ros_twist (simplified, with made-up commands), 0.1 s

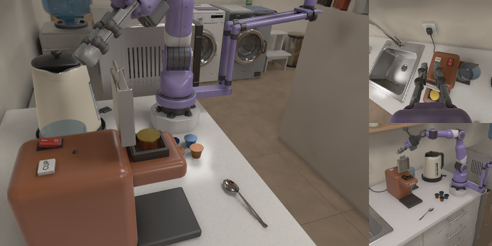R 351 -225 335, 40 -68 -61, -91 -34 -23, 13. Camera 701 -224 439, -80 29 -52, 32 95 4

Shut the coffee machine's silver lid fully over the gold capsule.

twist: {linear: {x: 0.001, y: 0.055, z: -0.061}, angular: {x: -0.13, y: 0.19, z: 0.17}}
gripper: {position: 0.013}
